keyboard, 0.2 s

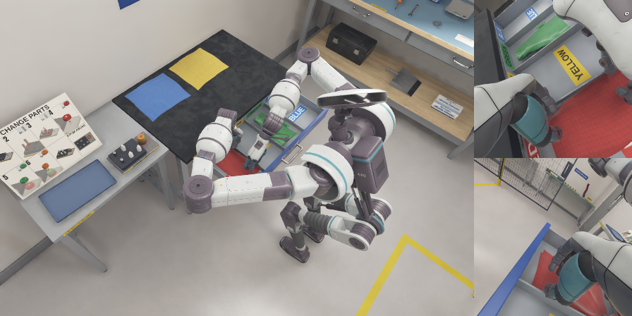R 178 1385 841, -7 99 -8, -65 -10 -75, 28, tips 21 35 152, 30 83 155, 6 83 154. L 51 1382 947, -27 92 -28, -60 -39 -70, 31, tips 22 -32 153, 30 -85 154, 6 -82 152. Base. Camera 2158, 6 84 54, 100 -7 0

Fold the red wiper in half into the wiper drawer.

R> z7 thumb 0 -2 0 L> z14 middle 0 -2 0
